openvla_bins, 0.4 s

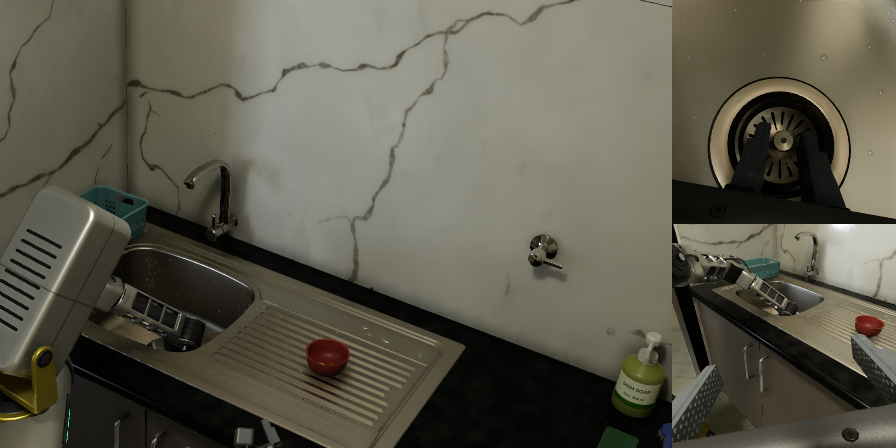R -160 325 1326, -29 -29 91, 93 -30 20, 110. L -420 317 2138, -46 37 81, 81 -21 55, 24. Camera 2021, 10 -87 -48

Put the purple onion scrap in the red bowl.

128 128 128 128 128 128 255 132 110 107 103 149 142 56
